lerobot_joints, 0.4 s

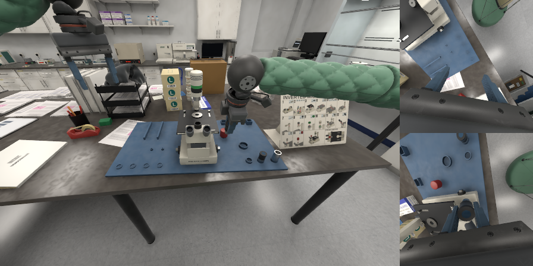R joints 104 48 -84 135 91 -93 -4, 566 -124 1138, 28 0 -96, -96 -3 -28, 33. L joints 118 61 -84 119 117 -108 110, 578 294 1302, 0 0 -100, -73 69 0, 76. Torso joints 648. Base. Head -1 36. Camera 149 -1 1422, 80 -2 -60, -3 -100 0
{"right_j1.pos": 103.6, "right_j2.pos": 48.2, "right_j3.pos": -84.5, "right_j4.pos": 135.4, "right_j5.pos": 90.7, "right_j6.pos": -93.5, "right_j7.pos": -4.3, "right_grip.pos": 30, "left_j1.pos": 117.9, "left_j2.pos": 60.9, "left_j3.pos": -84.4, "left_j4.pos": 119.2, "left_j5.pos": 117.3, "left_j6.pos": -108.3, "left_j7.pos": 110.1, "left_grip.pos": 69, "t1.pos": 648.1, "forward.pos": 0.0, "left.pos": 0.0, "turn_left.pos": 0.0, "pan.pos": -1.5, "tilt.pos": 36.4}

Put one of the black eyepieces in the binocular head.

{"right_j1.pos": 109.2, "right_j2.pos": 36.6, "right_j3.pos": -83.0, "right_j4.pos": 135.8, "right_j5.pos": 86.9, "right_j6.pos": -96.0, "right_j7.pos": 7.3, "right_grip.pos": 0, "left_j1.pos": 118.0, "left_j2.pos": 60.9, "left_j3.pos": -84.4, "left_j4.pos": 119.1, "left_j5.pos": 117.3, "left_j6.pos": -108.4, "left_j7.pos": 110.1, "left_grip.pos": 69, "t1.pos": 647.2, "forward.pos": 0.0, "left.pos": 0.1, "turn_left.pos": 0.0, "pan.pos": -1.5, "tilt.pos": 36.4}
